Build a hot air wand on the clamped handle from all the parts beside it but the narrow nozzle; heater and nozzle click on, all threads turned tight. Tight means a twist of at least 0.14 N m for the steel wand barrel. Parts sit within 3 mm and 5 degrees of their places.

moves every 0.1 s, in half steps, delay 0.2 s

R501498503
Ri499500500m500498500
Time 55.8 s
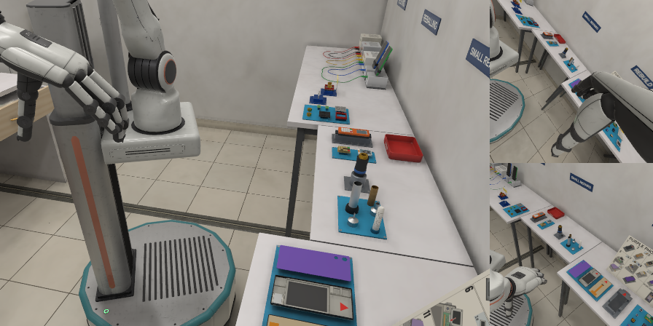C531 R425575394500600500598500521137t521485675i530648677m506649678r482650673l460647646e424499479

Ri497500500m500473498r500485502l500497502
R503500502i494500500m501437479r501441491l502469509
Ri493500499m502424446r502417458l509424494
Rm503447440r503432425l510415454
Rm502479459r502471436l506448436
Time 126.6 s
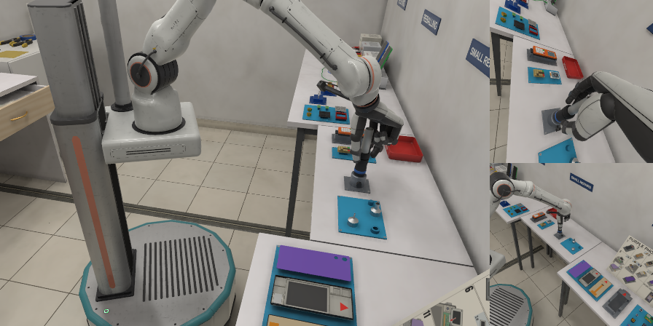C531 R592629474501600499565500576045t522533676i534599678m508600678r486557594l470556584e492519484

R498502499501418503500
R497500501500430504500
R497500501500448504500
R497502501500464504500
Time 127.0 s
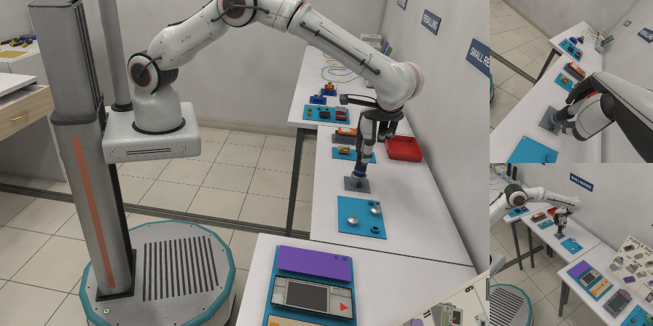C531 R593629474502600500507500600045t521533676i534599678m508600678r486557594l470556584e505536480

R497502501498480503500
hold
R496498502
hold
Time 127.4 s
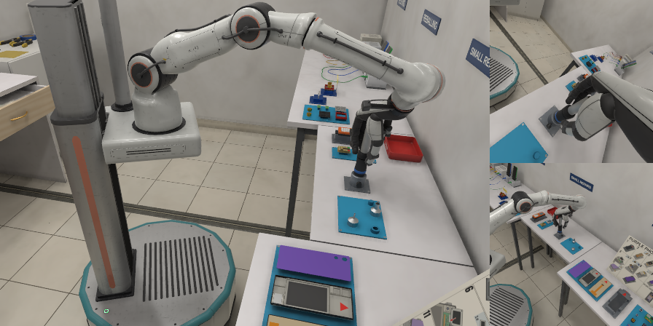C531 R593629474501600500484500599045t521533676i534599678m508600678r486557594l470556584e509543480

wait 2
Rt500503501i500496500m501496500
Rt500504501i500495500m501495500
Rt500505500i500495500m500494500
Rt500506500i500495500m500494500
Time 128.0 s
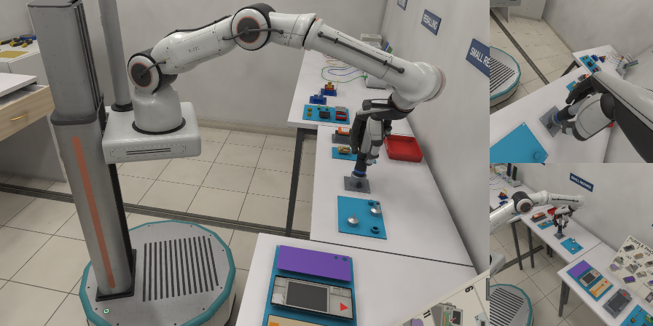C531 R593629474500600500484500599042t522535677i534597678m509598678r486557594l470556584e509543480

Rt500505500i500495500m500494500
Rt500505500i500495500m500494500
Rt500502499i500499499m500498499
Rt500511497i499496498m499495497r500500498l500500499
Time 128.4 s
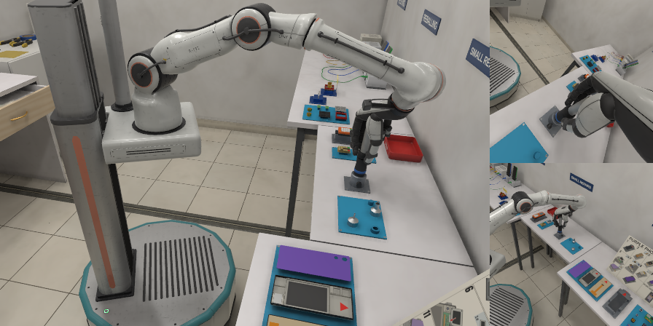C531 R593629474500600500484500599030t522540677i534591678m509591679r486557594l470556584e509543480

Rt501519495i499492498m499491496r500500496l501500496
Rt502523493i499489497m499489495r500500496l501501496
R497496501500502500500m500489496r500500496l501501496
R497498501500512500500t502522493i498489497m500488496r500500496l501501497
R497496501500528500500r500501496l501501497
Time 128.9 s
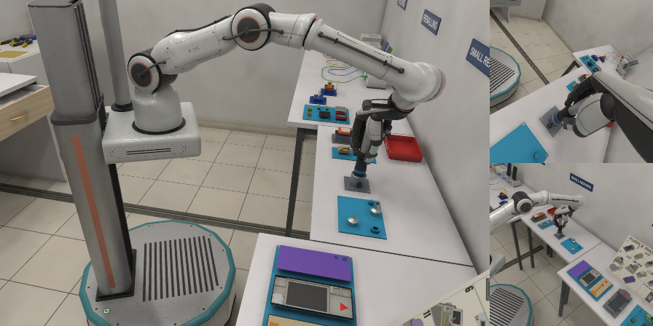C531 R593629474500600500484500599027t521542676i534590678m508590678r486557590l470556580e509543480

R498496499501546498500r500501496l500501497
R498496499501562498500
R497496501499576497500r500501496l500501497
R497496501499588497500
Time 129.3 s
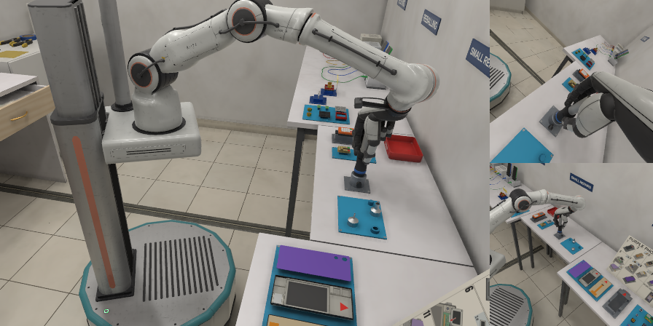C531 R593629474499600500510500599027t521542676i534590678m509590678r486558585l470558576e503533480

R496494500499592497500r500501497l500501497
R496496500498592496500r499502498l500501498
R497496501498588496500
R496494500498586496500
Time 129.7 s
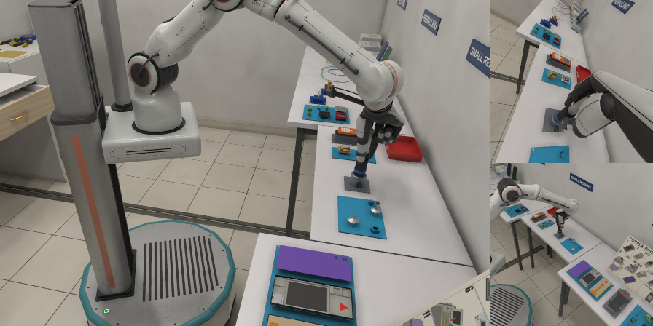C531 R592629474498600501569501572027t521542676i534590678m509590678r486559581l469559573e489516485

R496494500498572496500r500502499
R497494501498550496500
R497494501497536498500
R497494501497532498500
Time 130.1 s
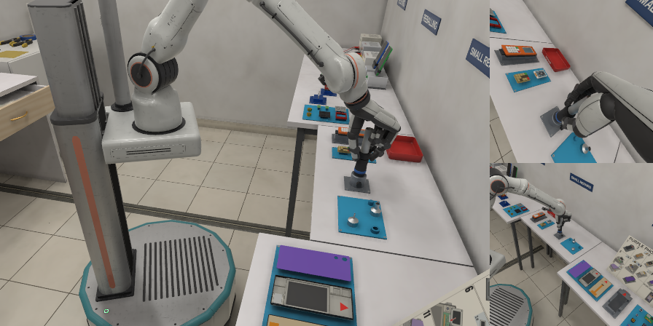C531 R592629474499600501597500523027t521543676i534590678m509590678r486561580l469559572e480507492

R497494501498530499500
R498494499498530499500
R497494501497528501500
R499494502498526499500
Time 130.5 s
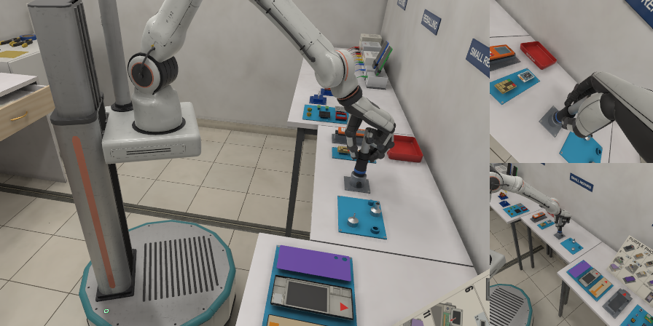C531 R592629474500600501600500498027t521542676i534590678m509590678r486561580l469559572e478505496

R497494501500522500500
R499494502500520500500
R499494502500522500500
R499494502500522500500
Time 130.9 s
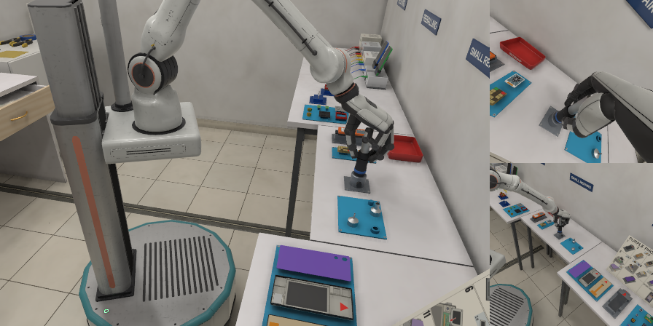C531 R592629474500600500598500479027t521542676i534590678m509590678r486561580l469559572e477504498

R499494502500520500500
R499494502500522500500
R499494502500522500500
R498494503500524500500
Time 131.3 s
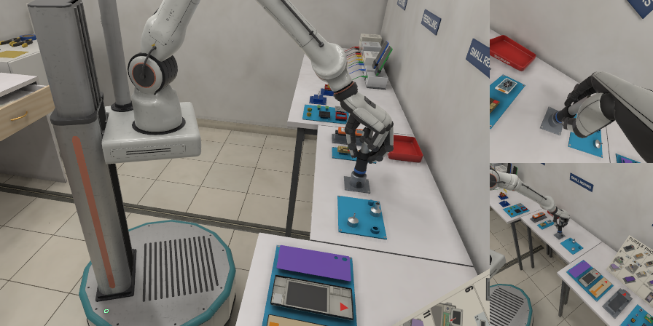C531 R592629474500600500593500464027t521542676i534590678m509590678r486561580l469559572e477504500

R498494503499534502500
R498494503499542502500t504521494i498488496m500488495
R498494503500546500500
R499494502500550500500
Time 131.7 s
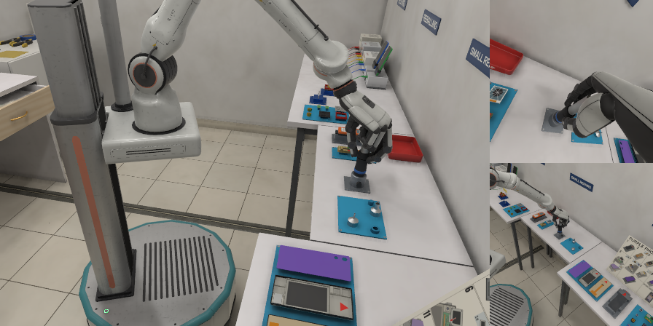C531 R592629474500600500583500444027t520543676i534590678m509591679r486561580l469559572e479505503

R499494502500566500500
R500494504499584502500
R500494504499592502500
R500496504499594502500
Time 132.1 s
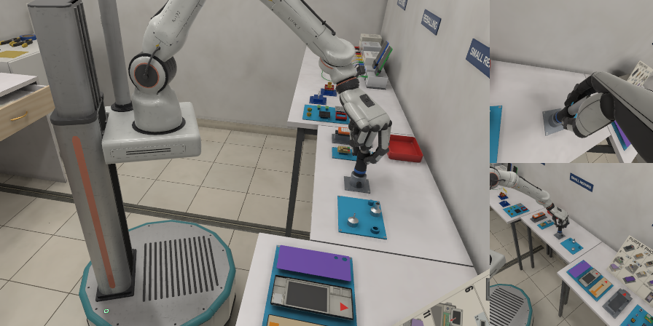C531 R592629474501600501550500413027t521542676i534590678m509590678r486561580l469559572e486509507

R499496502501592503500
R499494502502590501500
R498496503502580501500
R498496503502566501500
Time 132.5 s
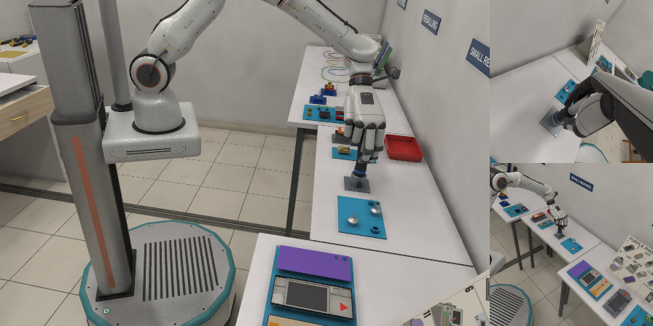C531 R592629474501600500481500402027t521542676i534589678m509590678r486561580l469559572e501522509

R498496503502544501500
R498496503503518502500
hold
R498494503502502501500
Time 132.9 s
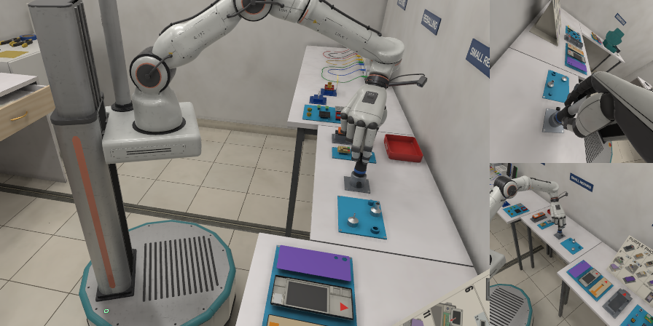C531 R592629474501600499443499418027t521542676i534590678m509590678r486561580l469559572e508532508

hold
hold
R499494502500498500500t502511497i499494498m500494497
R499494502500496500500t499500500i500499500m500499500
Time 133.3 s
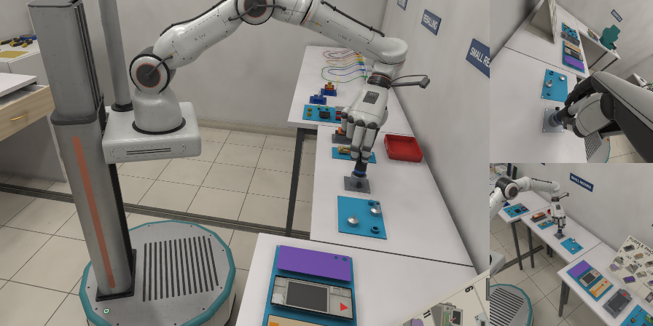C531 R592629474500600499442499418027t522542676i534590678m509590678r486561580l469559572e509533508

Rt500499500i500501500m500501500
R497496501503496499500t500498500i500501500m500501500
R497498501503488499500t500498500i500502500m500502500
R496498502500480500500t500497500i500502500
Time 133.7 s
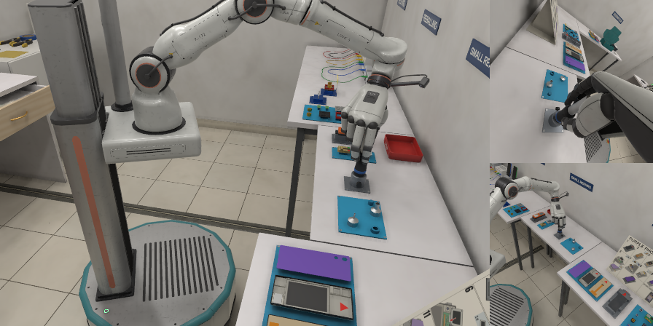C531 R593629474500600499444499417031t521540677i534592678m509592679r486561580l469559572e508532508

R498498503500462500500t500493500i500507500m500508499r500497504l501498504
R497498501500442500500t500495500i499506500m500507499r500496505l500498504
R496496500498424499500m500504499r500497509l501497508
R496496500498414499500t500499500r500499507l500499505
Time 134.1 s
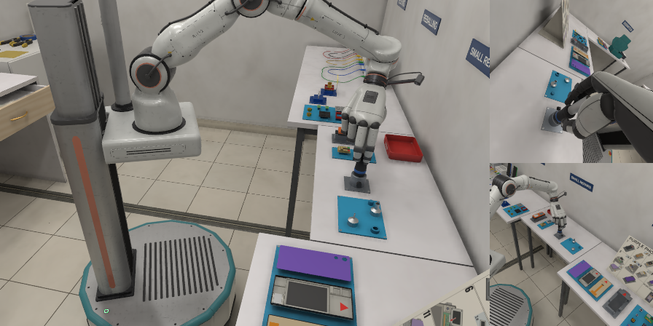C531 R593629475500600500465500406041t521535677i534597678m509598678r486559582l469558574e502524509

R496498502500408500500r500500506l500500504
R496498500500406500500l501500502
R496498500499408497500r500500503l501500502
R496498500501410498500l501500502
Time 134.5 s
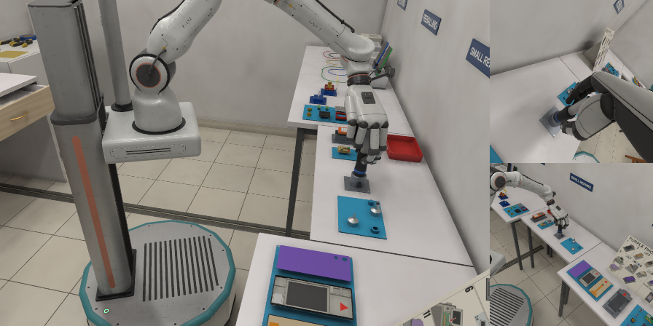C531 R593629475499600500530500405045t521533677i534599678m509600678r486557591l469556581e488510507

R496498500501422498500r500500502l500500502
R497496498500448496500
R497496498502470497500l500499501
R497498498501478498500l501499501
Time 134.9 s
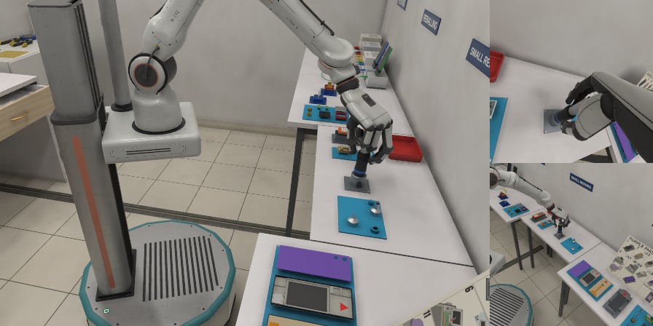C531 R592629475499600499580501440045t521533677i534599678m509600678r486557594l469556583e479505503

R497498498500480500500
R497498498500480500500
R498496499501478498500
R498498499501478498500
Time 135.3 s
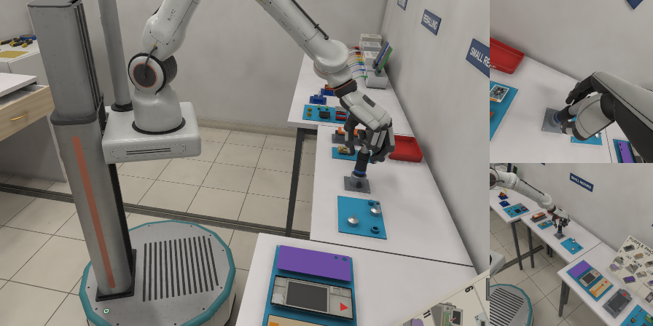C531 R592629474499600499589500455045t521533677i534599678m509600678r486557594l470555585e478504501

R498498499500480500500
R498498499500478500500
R497498498500478500500
R497498498500480500500
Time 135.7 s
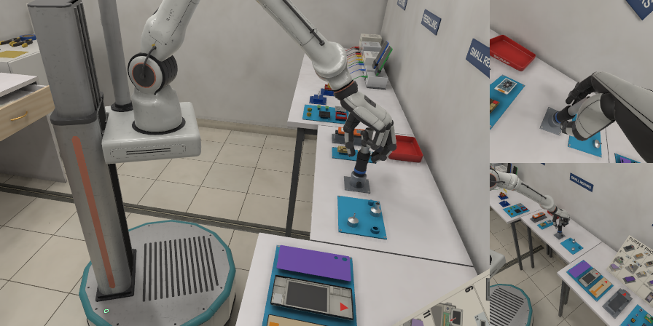C531 R592629475499600499596500471045t521533677i534599678m509600678r486557594l470555585e477504499

R498498499502478501500
R498498499502478501500
R498498499501478498500
R497500501501478498500
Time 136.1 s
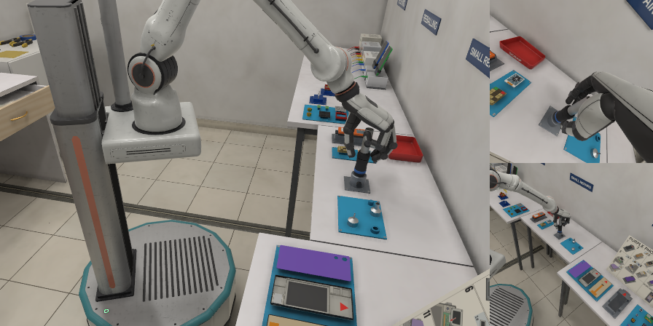C531 R592629474499600499599501487045t521533677i534599678m509600678r486557594l470555585e478505497

R497498501500480500500
R497498501500480500500
R498498499500478500500
R498498499502466501500
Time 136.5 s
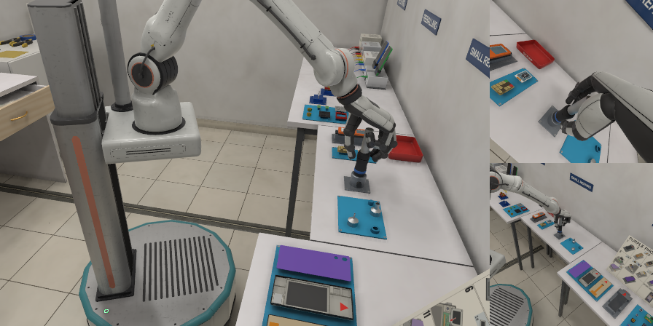C531 R592629474500600499600500504045t521533677i534599678m509600678r486557594l470555585e479506495

R498498499502450501500
R498500499500440500500
R498500499500432500500
R499500502502420501500
